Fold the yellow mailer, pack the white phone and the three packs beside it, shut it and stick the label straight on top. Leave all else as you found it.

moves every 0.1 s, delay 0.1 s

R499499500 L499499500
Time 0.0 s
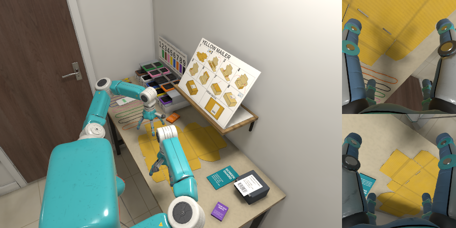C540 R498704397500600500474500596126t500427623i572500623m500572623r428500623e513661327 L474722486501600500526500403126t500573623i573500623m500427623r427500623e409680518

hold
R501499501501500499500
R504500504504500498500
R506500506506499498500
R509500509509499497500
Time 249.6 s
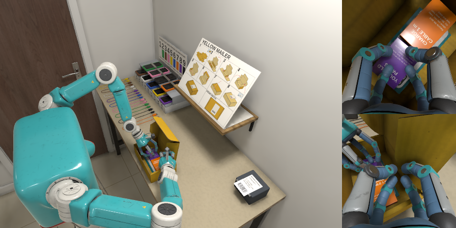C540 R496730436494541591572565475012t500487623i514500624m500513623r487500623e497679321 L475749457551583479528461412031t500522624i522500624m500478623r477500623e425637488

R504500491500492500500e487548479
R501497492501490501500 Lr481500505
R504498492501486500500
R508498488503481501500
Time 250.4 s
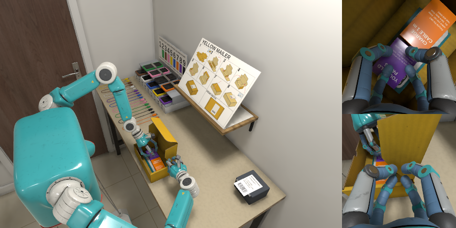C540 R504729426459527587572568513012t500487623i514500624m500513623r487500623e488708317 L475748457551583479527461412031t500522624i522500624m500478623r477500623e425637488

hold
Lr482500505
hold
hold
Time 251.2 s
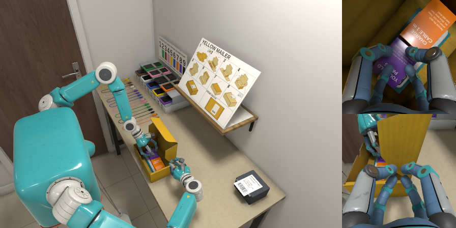C540 R504729425458526587572568515012t500487623i513500623m500513623r487500623e488709317 L475748457551583479527461412031t500522624i522500624m500478624r477500623e425637488

hold
R502477497495498498500 L496493499t500494499i494500499m500499502r501500502
R504456493491497495500 L495478497500499499500m500504500r505500500
R504449495490497494500 L497472497501500491500t500494500i494500500m500510498r511500498
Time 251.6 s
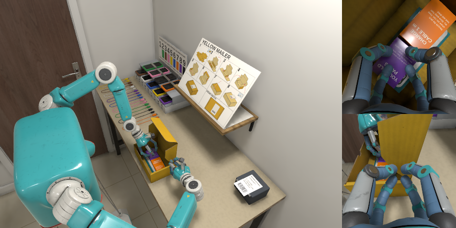C540 R505722425457531585573567513012t500487623i513500623m500513623r487500623e491701316 L474746457550584479528462412033t500519623i520500623m500473626r474500626e423633487

R501456499490497495500 L497475497502501483500t500496500i495500500m500512497r511500497
R500460505491497495500e511464510 L499482498502502477500t500499500i499500500m500505498r504500498e499506515
R500464509491498495500e510466513 L501487499502502473500t500494497i490500495m500512495r512500495e503522528
R498468514492498496500e509471518 L501489500502503472500t500498500i498500500m500503500r502500500e503537539
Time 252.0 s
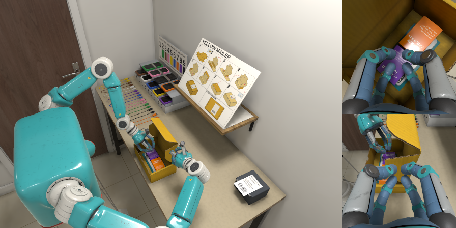C540 R506705425457546578578562506012t500487623i513500623m500513623r487500623e496685320 L474737455570568480515457411017t500515623i515500623m500484623r485500623e422635493

R494472519491498495500 L501489500503503471500t500495498i492500497m500507497r507500497e501548544
R489477528491498495500 L504491501503502471500t500491495i486500492m500513492r513500492e499557543
R485483536491498494500 L507493502503502472500t500499500i499500500m500502500r502500500e497559535
R483488541490498494500 L513493502503502475500t500497499i495500498m500506498r506500498e498548521
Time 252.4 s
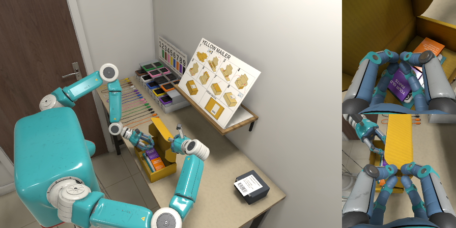C540 R503695434459559570582557501012t500487623i513500623m500513623r487500623e500674333 L476732455591534478494458409002t500508620i506500619m500493619r493500619e421656510

R480492544490498494500 L520493500502502479500t500502502i502500502m500499502r498500502e503531505
R478497545491498494500 L533491498501501487500t500504502i505500502m500495502r495500502
R478501543492498494500 L540491497500501495500t500504502
R486502528495499497500 L527493498i504500502r496500502
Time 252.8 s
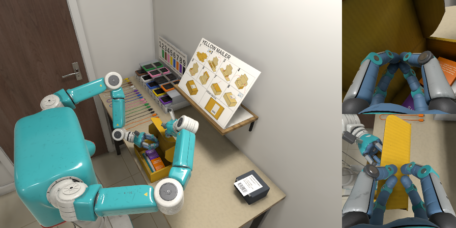C540 R495693453462572558587549496012t500487623i513500623m500513623r487500623e500667354 L488728455597511477482463409009t500511622i510500622m500490622r490500622e423664509

R495500510498500499500 L508497499
L500499499
hold
hold
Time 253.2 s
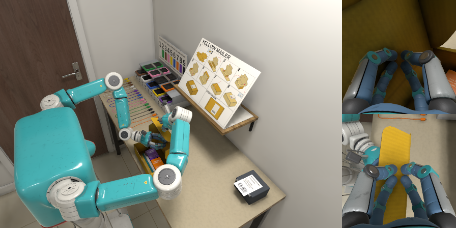C540 R493694458464574556588547494012t500487623i513500623m500513623r487500623e499666357 L492727455596511476481463409013t500513623i513500623m500487622r487500623e423663509

Lm500500501
R498498499 L498499500
R498498498 Lm500499501
hold
